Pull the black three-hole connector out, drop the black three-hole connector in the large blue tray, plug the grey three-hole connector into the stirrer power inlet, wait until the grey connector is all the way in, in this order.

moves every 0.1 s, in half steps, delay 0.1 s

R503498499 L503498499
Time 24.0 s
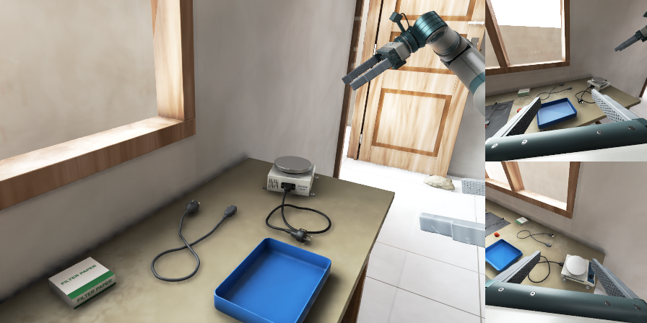C521 R580539524422563505510504599128e692518578 L577558370441524577577488563128e647621309

R496500498501498503500
R484504496500496504500
R462512491502492510500
R436522489501488516500
R411532485501482523500
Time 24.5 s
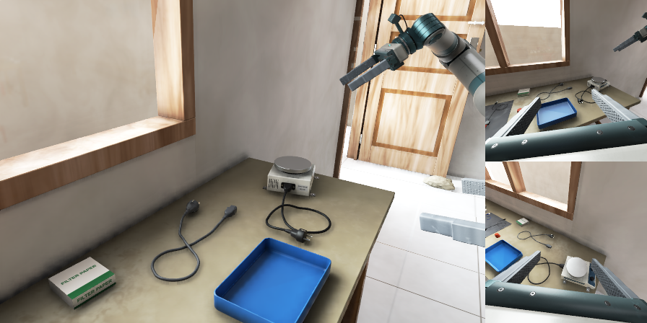C521 R576541524420560503507504600128e689521579 L577558370441525577577488563128e647621309

R392540482500478530500
R384548480501474532500
R383556478501472532496
R389562476501472532500
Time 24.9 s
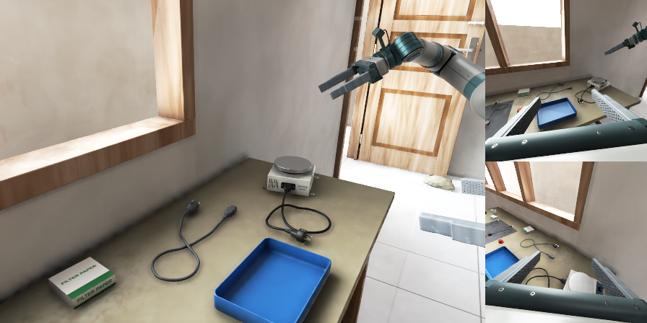C521 R558548521412547492493504600128e681528581 L577558370441525577577488563128e647621309

R396570475502470530492
R403578474502468530500
R410584474503466529492
R419592474503462524500
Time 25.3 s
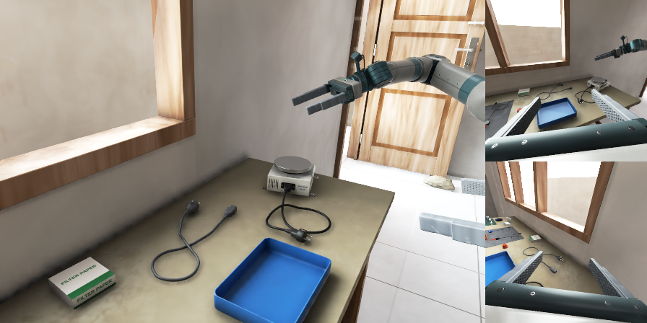C521 R540560518408532477476500597109e670536582 L577558370441525577577488563128e647621309

R431596473505460521490
R443598475506458514500
R457596475509458509491
R470580480512460504500
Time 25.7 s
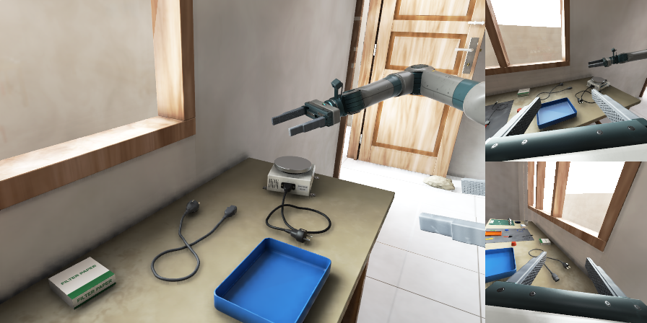C521 R528576514413522457454494589090e660545581 L577558370441525577577488563128e647621309

R483562485512468499500
R490546488511474497500
R497538489512476495492
R500534491516474490500
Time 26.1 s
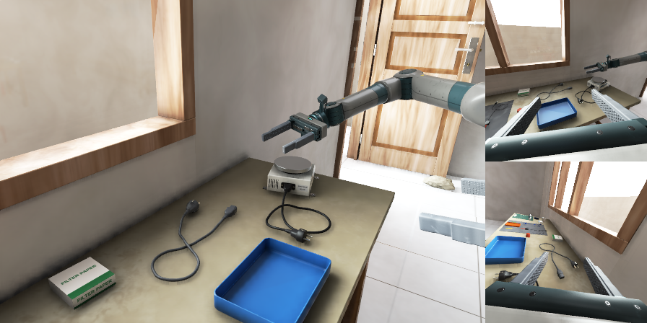C521 R524587511422525442438489578082e652546580 L577558370441525577577488563128e647621309

R501536494521472486492
R505534496525472482500
R507532499528474476494
R510528503531476475500
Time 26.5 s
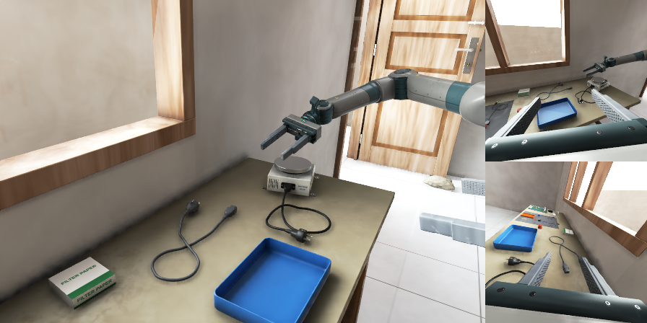C521 R524593510435538434426486565068e647547578 L577558370440525577577488563128e647621309

R512526506535480475495 L504498497
R514524507538482475500
R516522508538484475496
R516524508538484475500
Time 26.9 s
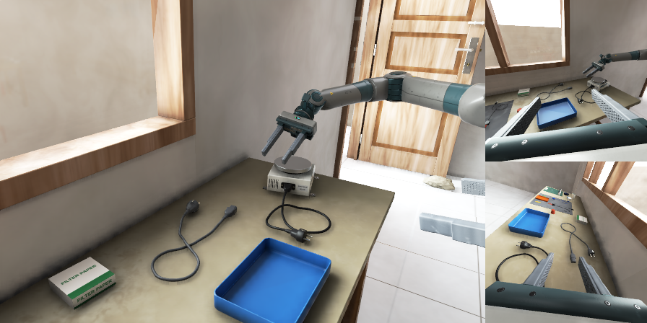C521 R526597511450559436416486553059e640549576 L577558370441525577577488563128e647621309

R518526509538486475496
R519528507541488474500
R520530508541488474500
R523532507542490475500
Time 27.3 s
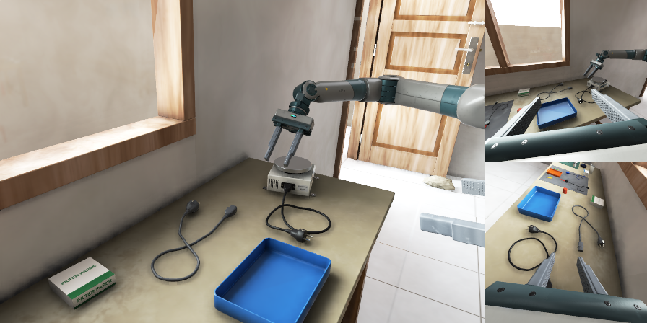C521 R529602512465578448410488543055e632551573 L577558370440525577577488563128e647621309

R523534507541490476500
R525538508541490476500
R527540509542490475497
R527542509544492476500
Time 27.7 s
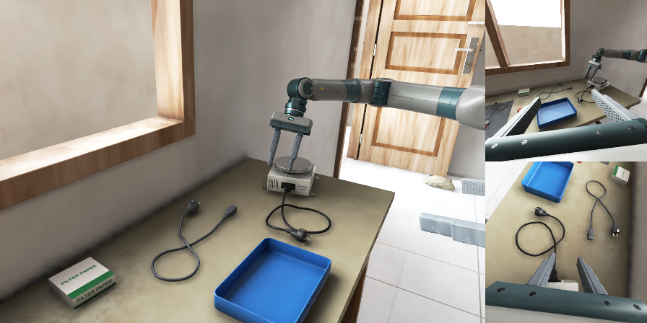C521 R532609514480592466407492535053e623553568 L577558370441525577577488563128e647621309

R527544509543492477500
R526540507541492478500
R526536507535494480500
R520526506528494485500
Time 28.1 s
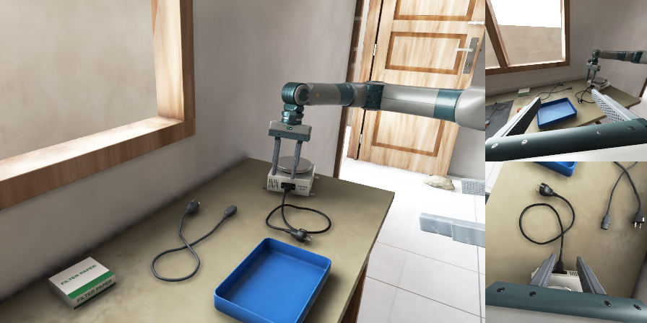C521 R536616515494599489404497529052e615555562 L577558370441525577577488563128e647621309

R516518504519496490500
R508508502512498495500
R506502501
hold
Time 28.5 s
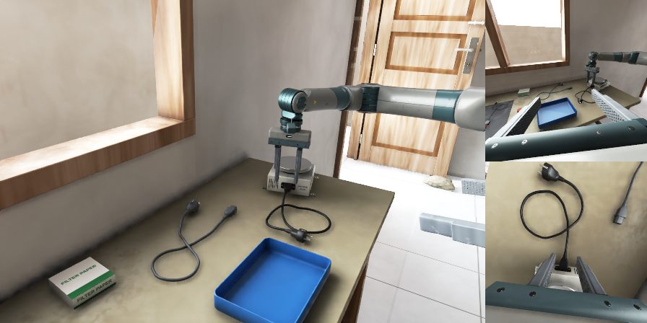C521 R538619516500600500404500527052e612556560 L577558370441525577577488563128e647621309

hold
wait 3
R504496497
R505496496
hold
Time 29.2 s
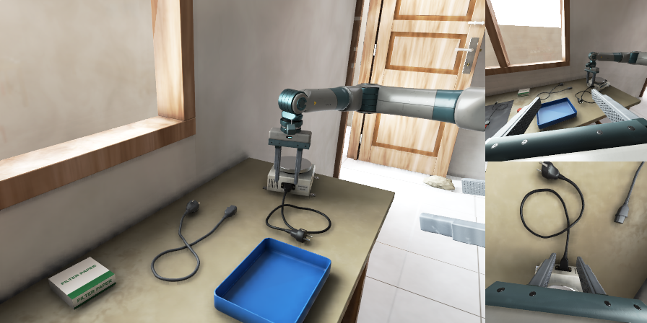C521 R538620516500600500404500527052e612556560 L577558370441525577577488563128e647621309

R504496497
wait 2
R504502502
R505508507
R507520517
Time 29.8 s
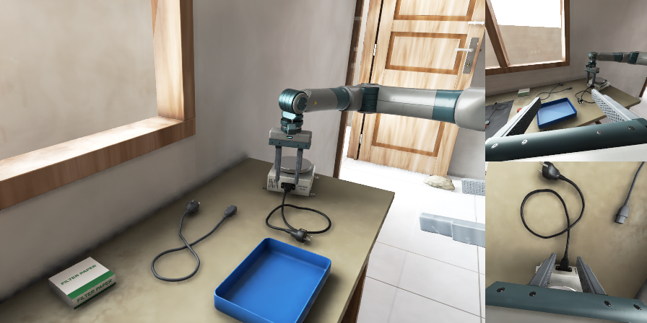C521 R539620517500600500404500527052e612556560 L577558370441525577577488563128e647621309

R510530523
R512540529
R512546529500500500496
R510542523
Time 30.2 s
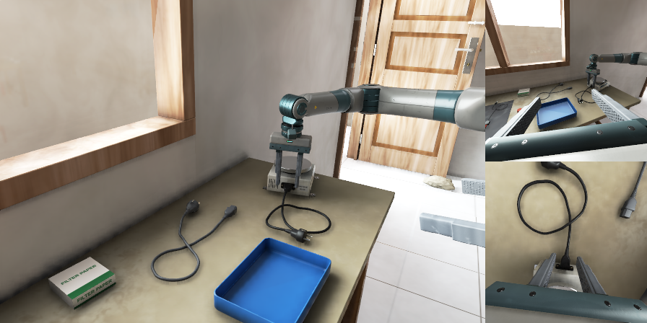C521 R540626521500600500404500527052e615557562 L577558370441525577577488563128e647621309

R509536518500500500494
R506524510
R503516506
R502506501
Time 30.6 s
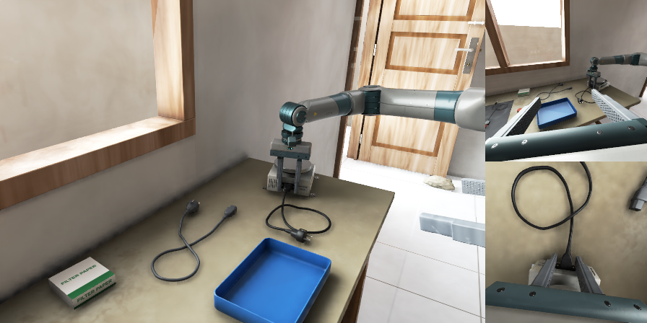C521 R541632523500600500404500527046e616558563 L577558370441525577577488563128e647621309

hold
hold
R503498499500500500460
R503496499500500500460
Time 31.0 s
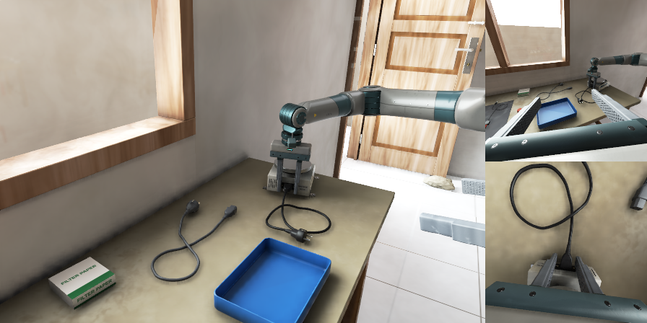C521 R541632523500600500404500527040e616559563 L577558370441525577577488563128e647621309

R503496499500500500460
hold
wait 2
R491496452
R479496415
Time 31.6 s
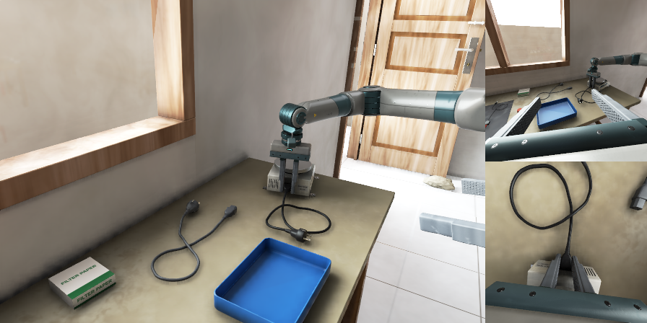C521 R541632523500600501404500528027e616559563 L577558370441525577577488563128e647621309

R477496405
hold
hold
R502496496 L504496502
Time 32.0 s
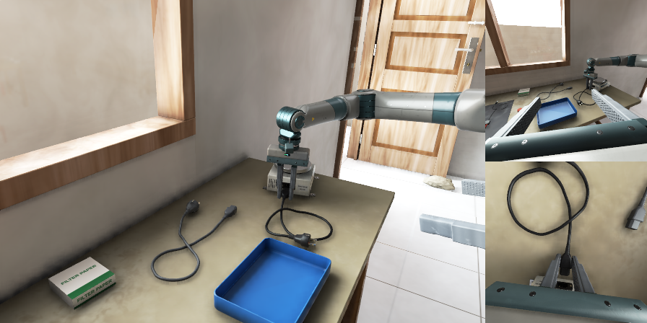C521 R537632511501600501404500527027e609561557 L577559369440524577576488563128e647621309

hold
R502498501 L504498502
hold
hold
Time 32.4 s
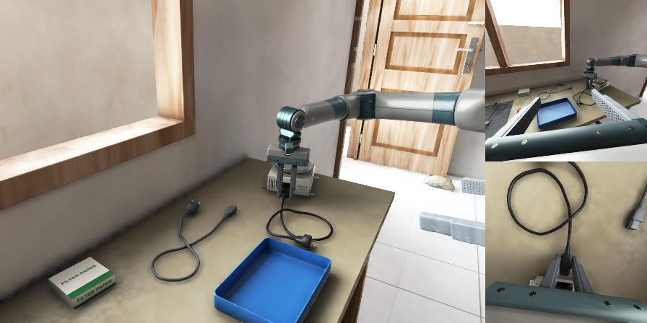C521 R538632512500600500404500527027e609561557 L577558370441525577577488563128e647621309

L504498497
L503498499
hold
hold
R501496498
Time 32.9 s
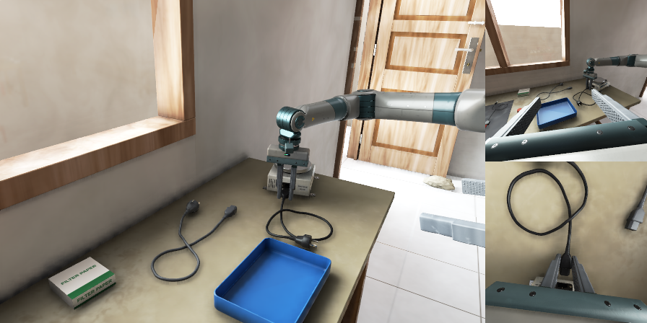C521 R537632511500600500404500527027e609561557 L577558370441525577577488563128e647621309

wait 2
R502488496499500502500
R501476494499502502500
R501454489498502504500
R499432484498504504500
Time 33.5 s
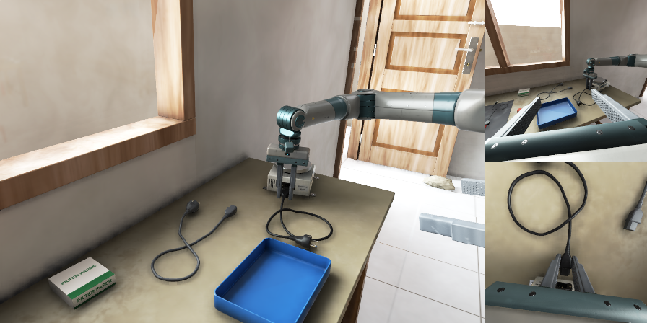C521 R537630511500600500404500527027e609560557 L577558370441525577577488563128e647621309

R500408478495506504500
R499386472495508506500
R497374467494508508500
R496368460494508508500
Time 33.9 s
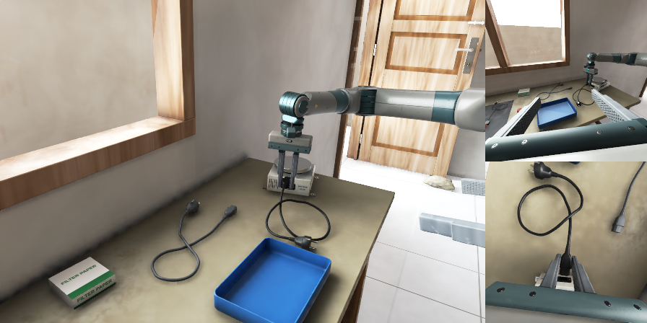C521 R537615508496600497405497531027e609556558 L577558370441525577577488563128e647621309

R495370453494508508500
R495372448494510508500
R495374441493512510500
R493376435492512512500
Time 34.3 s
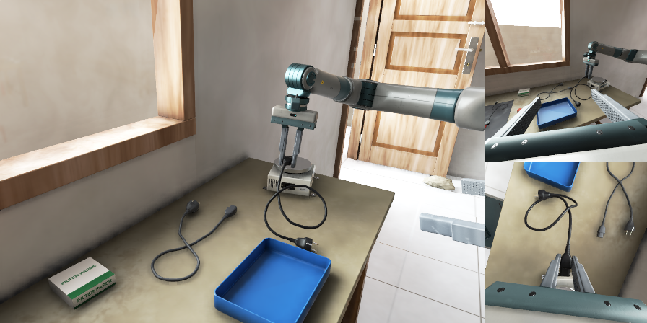C521 R535594500491599494407494536027e605550554 L577559370441525577577488563128e647621309

R493380431492512512500
R492384424491512513500e460458459
R491390417491514513500e463442458
R491396410490514515500e464442457
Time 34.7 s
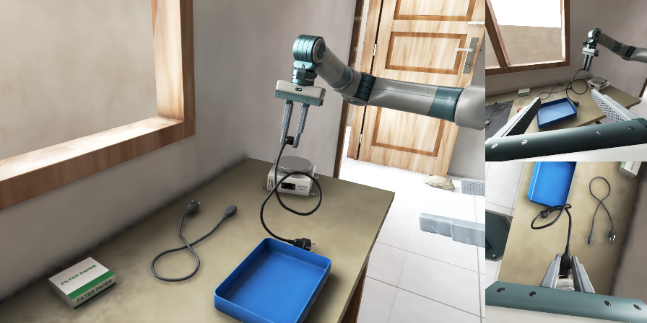C521 R534575488484598491410489543027e598543548 L577558370441525577577488563128e647621309

R489406400490516515500e462448451
R489414391489516517500
R486426383489516517500
R487436378489516517500
